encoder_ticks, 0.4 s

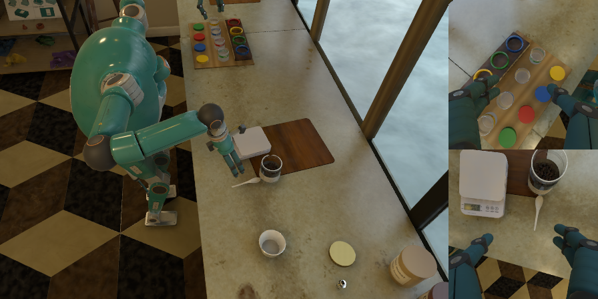R joints 126 120 -103 115 -74 80 -93, 380 -458 118, 25 9 -96, 37 -93 1, 101, tips 0 -59 145, 12 58 147, -12 58 147. L joints 103 117 -75 115 -53 72 -121, 393 365 179, 31 -39 -87, -79 -61 -1, 78, tips 0 48 146, 12 -47 146, -12 -47 146. Torso joints 463. Base. Camera 283 -1107 983, 7 62 -78, 99 -10 1
3478,3409,878,3354,1205,2957,995,101,0,-59,145,12,58,147,-12,58,147,3222,3384,1199,3356,1448,2869,674,78,0,48,146,12,-47,146,-12,-47,146,463,0,0,2048

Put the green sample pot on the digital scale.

3477,3409,879,3355,1201,2959,996,101,0,-60,146,12,58,147,-12,58,147,3252,3253,1292,3401,1342,2926,1010,78,0,49,146,12,-47,146,-12,-47,146,463,0,0,2048
